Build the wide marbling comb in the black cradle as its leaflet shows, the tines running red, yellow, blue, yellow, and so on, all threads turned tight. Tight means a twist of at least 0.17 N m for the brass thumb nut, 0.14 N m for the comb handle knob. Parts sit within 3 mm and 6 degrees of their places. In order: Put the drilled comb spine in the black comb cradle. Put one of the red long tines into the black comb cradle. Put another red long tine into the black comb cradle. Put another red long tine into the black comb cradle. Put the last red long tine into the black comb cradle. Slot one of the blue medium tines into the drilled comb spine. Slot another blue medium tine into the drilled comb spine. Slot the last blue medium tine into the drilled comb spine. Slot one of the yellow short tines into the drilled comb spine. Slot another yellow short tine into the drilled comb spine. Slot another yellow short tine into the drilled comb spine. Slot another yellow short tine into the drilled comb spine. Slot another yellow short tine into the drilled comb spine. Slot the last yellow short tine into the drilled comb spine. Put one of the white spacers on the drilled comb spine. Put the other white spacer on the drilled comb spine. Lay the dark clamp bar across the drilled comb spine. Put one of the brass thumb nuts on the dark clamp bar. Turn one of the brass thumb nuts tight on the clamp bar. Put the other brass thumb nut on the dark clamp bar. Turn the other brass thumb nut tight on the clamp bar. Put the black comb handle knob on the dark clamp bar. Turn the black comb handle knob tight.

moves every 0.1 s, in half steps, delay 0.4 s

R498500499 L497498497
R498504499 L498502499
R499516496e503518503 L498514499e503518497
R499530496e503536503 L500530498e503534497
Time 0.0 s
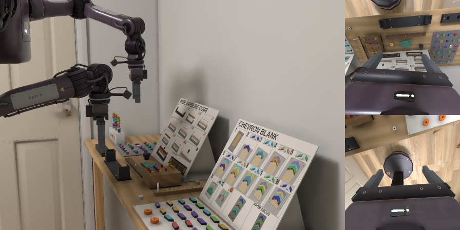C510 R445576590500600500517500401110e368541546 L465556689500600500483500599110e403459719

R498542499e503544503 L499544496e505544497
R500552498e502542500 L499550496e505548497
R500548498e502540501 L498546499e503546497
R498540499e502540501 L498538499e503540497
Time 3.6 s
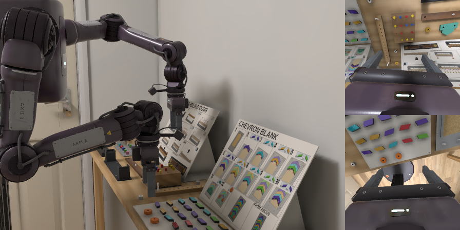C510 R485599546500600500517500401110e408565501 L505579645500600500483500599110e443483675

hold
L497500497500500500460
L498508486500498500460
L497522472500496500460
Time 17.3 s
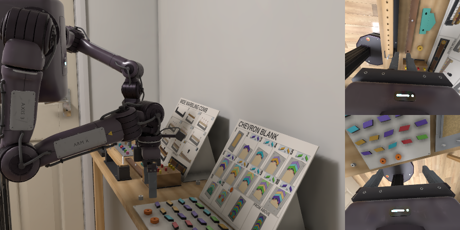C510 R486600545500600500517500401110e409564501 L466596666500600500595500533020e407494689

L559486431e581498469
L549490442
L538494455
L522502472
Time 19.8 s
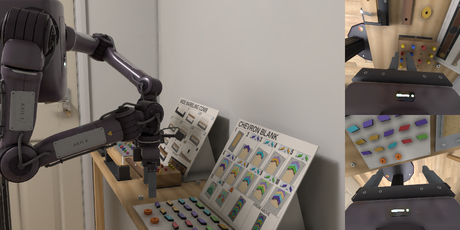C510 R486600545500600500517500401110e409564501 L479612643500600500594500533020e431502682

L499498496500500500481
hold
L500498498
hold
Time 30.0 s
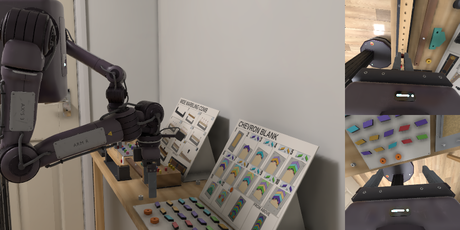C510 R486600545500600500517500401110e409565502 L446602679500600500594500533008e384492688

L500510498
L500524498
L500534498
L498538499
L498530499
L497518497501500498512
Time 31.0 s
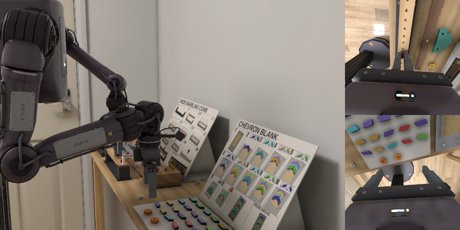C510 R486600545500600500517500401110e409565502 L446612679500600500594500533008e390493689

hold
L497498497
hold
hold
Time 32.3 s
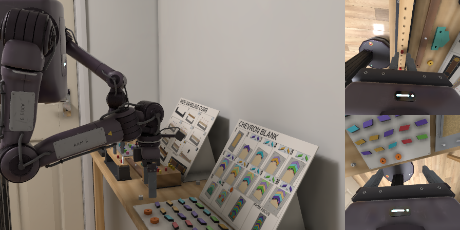C510 R485599545500600500517500401110e409565502 L450604674500600500594500533020e390493689

L575496429
L572498426
L570498433
L563500439
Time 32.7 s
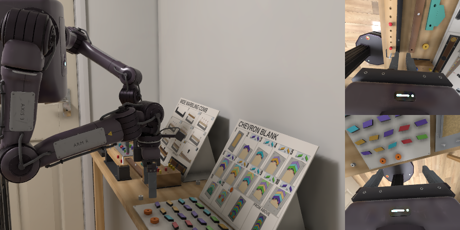C510 R486600545500600500517500401110e409565501 L465603661500600500595500533020e412494688

L549512450
L534526464e551512473
L518538481e536512479
L504544493
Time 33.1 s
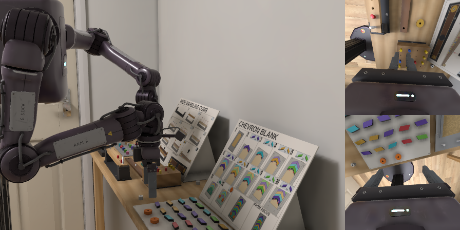C510 R486600545500600500517500401110e409565501 L481603646500600500594500533020e431497682

L500536498
L498522499
L498510499
hold
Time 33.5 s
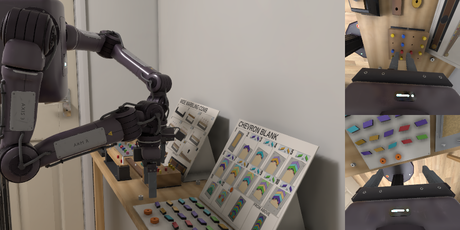C510 R486600545500600500517500401110e409565501 L488611639500600500594500533020e440500677

hold
L498498499500500500480
hold
hold
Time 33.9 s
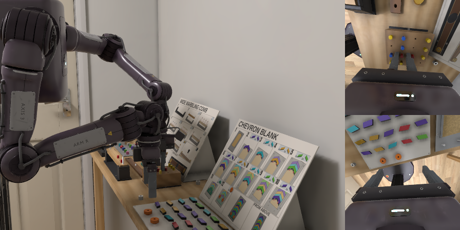C510 R486600545500600500517500401110e409565501 L488615639500600500594500533020e440502676

hold
hold
hold
hold
hold
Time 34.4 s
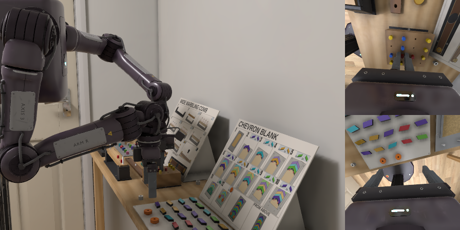C510 R485600545500600500517500401110e409565501 L488615639500600500594500533008e440502676

L500480498
L501458498
L501430498
L496412501
L475420525
L453444549
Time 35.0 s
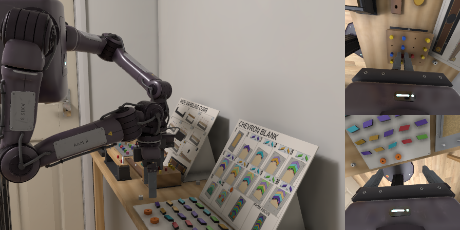C510 R486600545500600500517500401110e409565501 L488609639499600499595501533008e439500677

L437470568
L427488576
L425494579
L427494578
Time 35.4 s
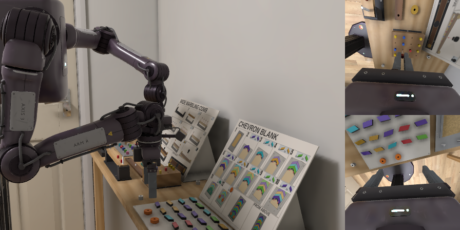C510 R486600545500600500517500401110e409565501 L483595645500600500594500533008e428493684

L427494576
L427494576
L427496578
L429496578
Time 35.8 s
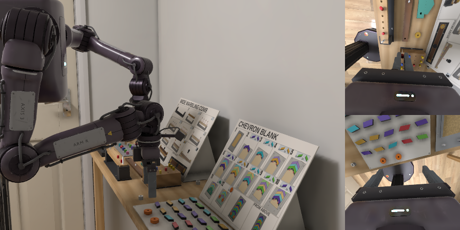C510 R485599545500600500517500401110e409565501 L466593666500600499594500533008e406492689

L435494570e430502483
L444496562e442506484
L455500549
L467506533
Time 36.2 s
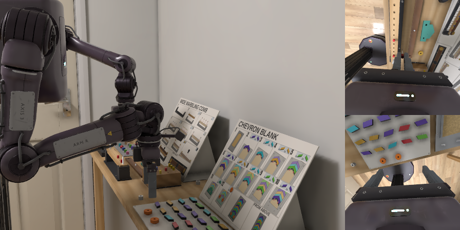C510 R485600545500600500517500401110e409565501 L450592683500600499595500533008e385492688

L478516520
L488526511
L495532503502500500500
L498532499
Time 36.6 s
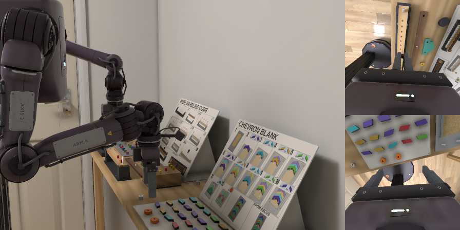C510 R485599545500600500517500401110e409565502 L442592693500600499595500533008e375492685

L498526499
L498518499
L497508497
hold
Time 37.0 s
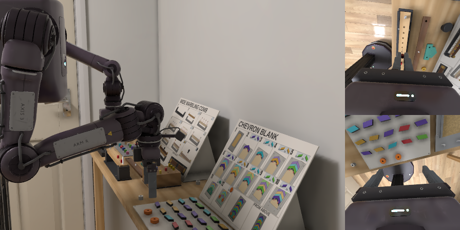C510 R486600545500600500517500401110e409565502 L440600695500600500595500533008e377492686

hold
L500498498
hold
L499504496
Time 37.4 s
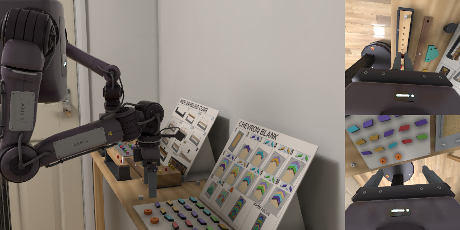C510 R486600545500600500517500401110e409565502 L440602695500600500594500533008e378492686

L499516496
L500528498
L498538499
L498536499
L498524499
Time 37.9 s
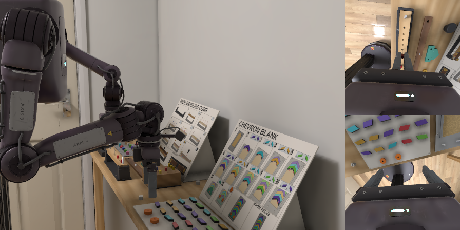C510 R485600545500600500517500401110e409565502 L440603695500600500594500533008e379492686

L500510498500500498512
L497502497
hold
hold
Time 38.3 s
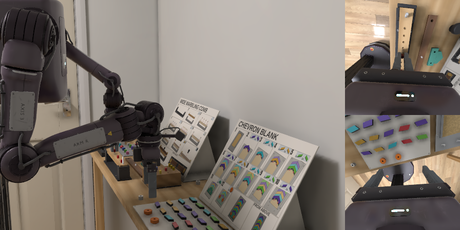C510 R486600545500600500517500401110e409565502 L440612695500600500594500533008e384493688

hold
hold
L500498498
hold
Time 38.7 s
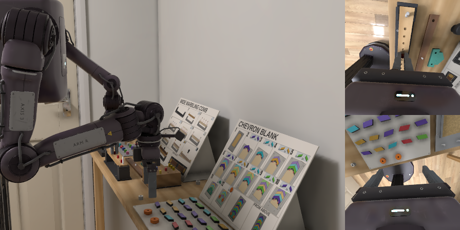C510 R485600545500600500517500401110e409565501 L440612695501600500594500533020e384493688

hold
L500484498
L503468495
L517456479
L536454462
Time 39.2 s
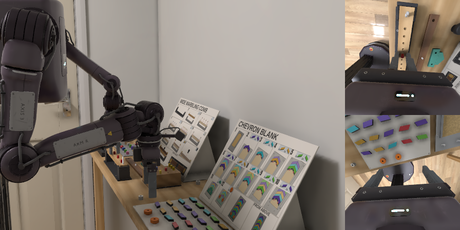C510 R486600545500600500517500401110e409565501 L440612695500600500594500533020e384493688

L556470444
L568490433
L572498428
L573498430
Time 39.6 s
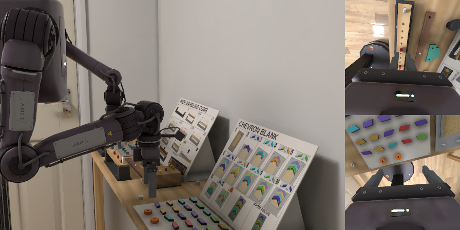C510 R485599545500600500517500401110e409565502 L444604691501600500594499533020e383492687

L571498430e591502502
L569498429e594500495
L571496428
L571498428
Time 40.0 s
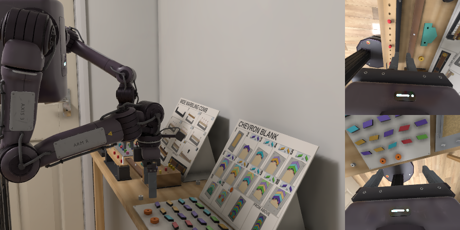C510 R486600545500600500517500401110e409565502 L462603674500600500594500533020e399493689

L573498430
L569498431
L564498434
L556500443500500500500
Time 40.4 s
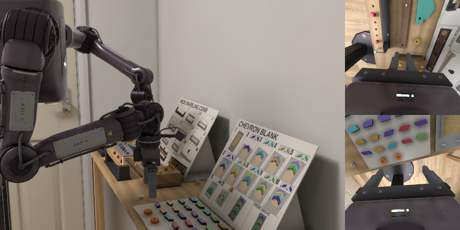C510 R486600545500600500517500401110e409565501 L479603658500600500594500533020e419494687

L541514457e560510466
L528528470e543514473
L514538484e531518478
L505542495
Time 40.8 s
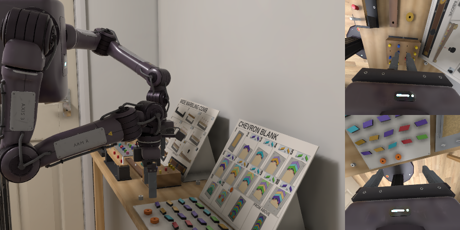C510 R486600545500600500517500401110e409565501 L492604645500600500594500533020e436497680

L500534498
L498520499
L498508499
hold
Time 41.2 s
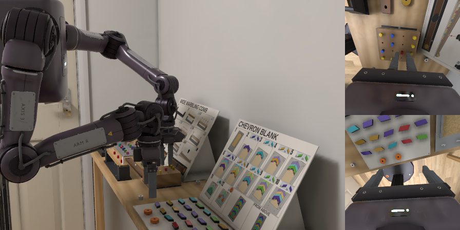C510 R486600545500600500517500401110e409565501 L495611642500600500594500533020e443500675

hold
L498498499500500500480
hold
hold
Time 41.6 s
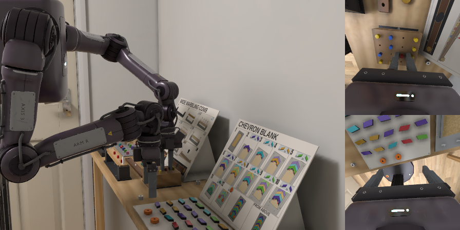C510 R486600545500600500517500401110e409565501 L495614642500600500594500533020e444501674

hold
hold
hold
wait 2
L500482498
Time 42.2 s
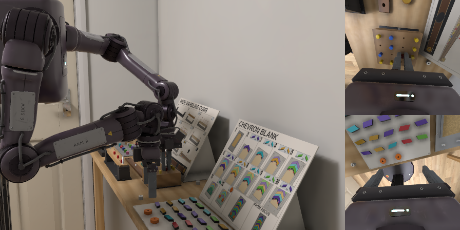C510 R485600545500600500517500401110e409565501 L495614642500600499594500533008e444502674

L501462498
L501434498
L496414501
L478420520
L457440542
L439466561
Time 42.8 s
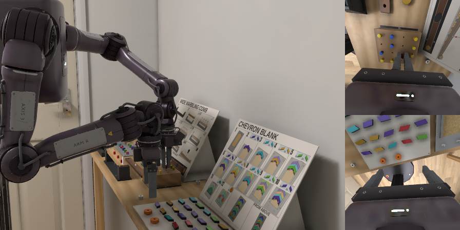C510 R486600545500600500517500401110e409565501 L495609642500600500594500533008e442498676

L430486574e422488532
L429496578
L430496575
L430496574
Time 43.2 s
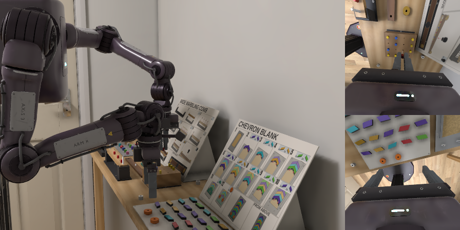C510 R486600545500600500517500401110e409565501 L490594648501600500594499533008e429492684

L428494574
L428494574
L429496576
L429496576
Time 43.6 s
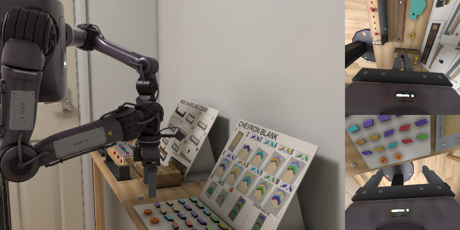C510 R485600545500600500517500401110e409564501 L472593669500600499594500533008e408491689

L430496575
L430496575e438508485
L432496573e445510485
L438496565
